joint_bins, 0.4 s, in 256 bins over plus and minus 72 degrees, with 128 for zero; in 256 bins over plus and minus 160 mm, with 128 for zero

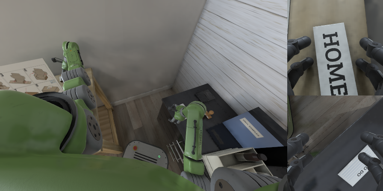R joints -7 -45 67 90 50 -118 48, 413 -109 719, 24 21 -95, 97 0 25, 75, tips 19 -46 147, 18 46 147, -18 46 147, -18 -46 146. L joints 45 68 -3 31 -3 -107 -158, 436 772 826, -35 50 -79, 82 57 0, 71, tips 19 43 147, 18 -44 146, -18 -43 146, -18 42 146. Torso joints 551. Base. Head 17 57. Camera 99 22 1384, 51 16 -84, 30 -95 0

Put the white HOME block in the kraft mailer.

128 128 128 128 128 128 128 153 128 128 128 128 128 128 128 128 128 128 128 128 128 128 128 128 128 128 128 93 128 117 128 128 139 128 128 138 128 128 116 128 128 128 128 128 128 128
